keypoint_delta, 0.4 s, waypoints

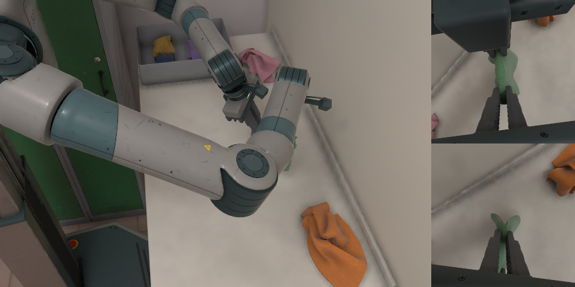R 190 848 816, 9 96 28, -40 29 -87, 12. L 110 848 855, 37 92 14, -40 29 -87, 13. Base. Camera 1029, -1 73 68, 100 1 0

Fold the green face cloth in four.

R482502484543484508539487530 L504501514523489510529485489
